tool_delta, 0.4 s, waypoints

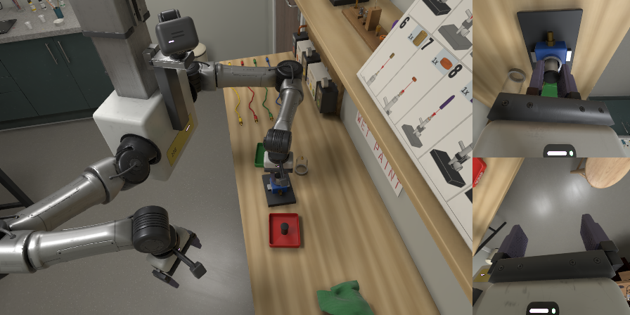R -200 737 343, 15 99 4, -47 11 -88, 94. L 67 893 718, 0 100 0, -99 0 11, 26. Base. Camera 978, -7 74 67, 100 9 0

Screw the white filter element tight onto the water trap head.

R500500500 L500500500500501602474 B500500500
